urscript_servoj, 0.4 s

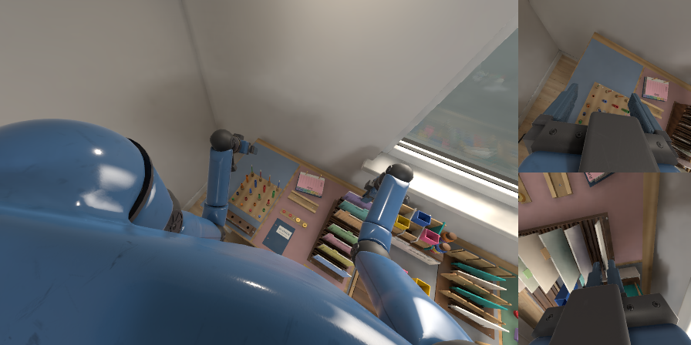R joints 8 26 76 0 -102 -90, 586 -284 947, 0 0 -100, 99 -14 0, 14. L joints 16 2 129 9 -97 -3, 510 300 1083, 57 0 -82, 13 -99 9, 94. Torso joints 785. Base. Camera 92 29 1695, 47 22 -86, 43 -90 0
servoj([0.1345, 0.4534, 1.3317, -0.0006, -1.7860, -1.5624]) # right
rq_move(218) # right
servoj([0.2707, 0.0372, 2.2475, 0.1535, -1.6974, -0.0504]) # left
rq_move(0) # left
set_torso([0.785])
set_base([0.000, 0.000, 0.0000])

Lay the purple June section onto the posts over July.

servoj([0.1347, 0.4539, 1.3087, -0.0006, -1.7640, -1.5626]) # right
rq_move(252) # right
set_base([0.000, 0.000, 0.0002])
